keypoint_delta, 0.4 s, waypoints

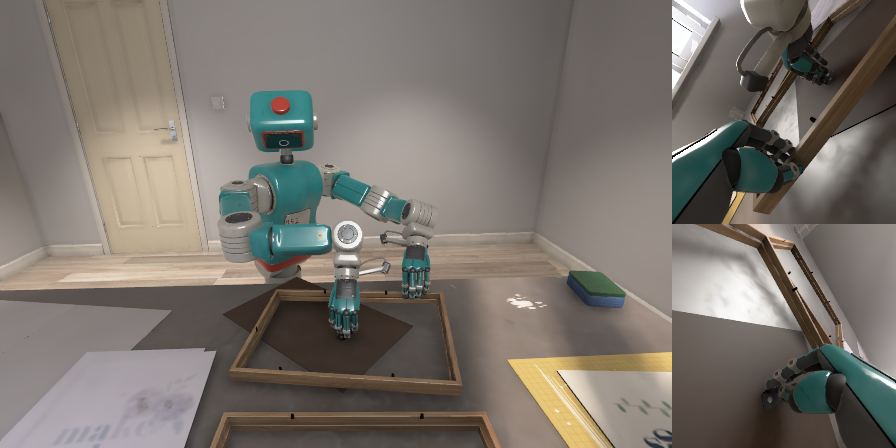R 15 370 501, 0 100 0, -11 0 -99, 0, tips 2 32 79, 14 26 79, 3 35 82, -8 30 79, -18 33 73. L 127 341 571, -5 98 -20, 26 21 94, 3, tips 8 -23 82, 14 -36 82, 2 -37 83, -8 -35 80, -19 -33 72. Camera 385, -1 32 95, 100 3 0

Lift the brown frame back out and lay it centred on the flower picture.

R495500509493500498506500499t510512494i500496499m500495499r500500500l500497500 L501526511495495477498494486t502484494i498511494m501503499r500504498l501501500
